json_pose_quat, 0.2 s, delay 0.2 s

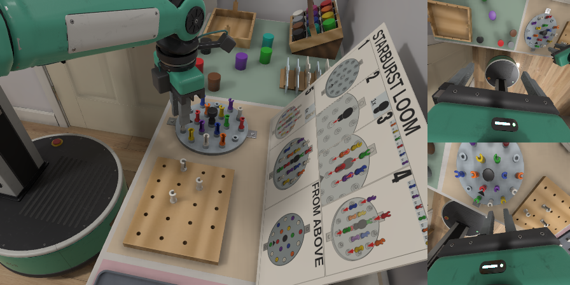R 606 -114 883, 0 0 -100, 69 -72 0, 22. L 551 156 1119, 0 0 -100, 0 -100 0, 110. Camera 757 -556 1302, -12 67 -73, 98 22 4
{"right": {"position": [0.606, -0.114, 0.883], "rotation": [0.001, -0.928, -0.371, -0.001], "gripper": 0.022}, "left": {"position": [0.551, 0.156, 1.119], "rotation": [0.000, 1.000, 0.000, -0.001], "gripper": 0.110}}

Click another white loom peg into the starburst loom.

{"right": {"position": [0.628, -0.222, 0.886], "rotation": [0.001, -0.926, -0.377, -0.001]}, "left": {"position": [0.551, 0.155, 1.119]}}
